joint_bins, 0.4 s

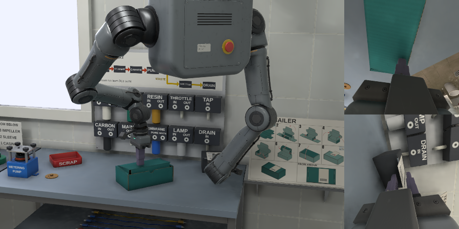R joints -21 3 -27 60 70 24 -47, 296 -325 77, 84 -54 -8, 6 -5 100, 27. L joints 48 15 -87 82 -74 -39 59, 359 30 110, 0 0 -100, -100 2 0, 0. Torso joints 692. Base. Camera -1215 853 731, 83 -51 -23, -53 -85 1

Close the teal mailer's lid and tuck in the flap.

127 129 128 129 128 128 128 72 125 126 125 120 137 127 120 0 128 128 128 128
